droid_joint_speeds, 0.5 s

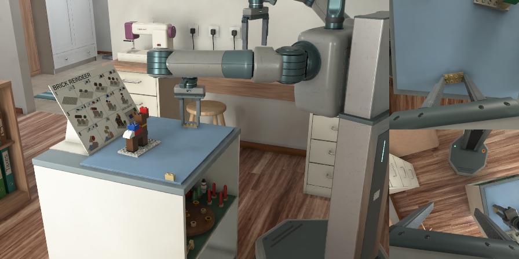R joints 117 33 -89 110 -64 97 -102, 507 -128 330, 0 0 -100, 0 100 0, 128. L joints 92 42 -105 108 87 -77 12, 579 219 27, 0 0 -100, 81 59 0, 56. Torso joints 589. Camera -719 1439 685, 67 -65 -36, -70 -72 -2

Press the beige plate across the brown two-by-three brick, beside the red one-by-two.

[0.00, 0.00, -0.02, 0.01, 0.00, -0.02, 0.00, 0.00, 0.24, 0.28, -0.01, 0.07, 0.19, -0.12, -0.41, 0.64, 0.004]
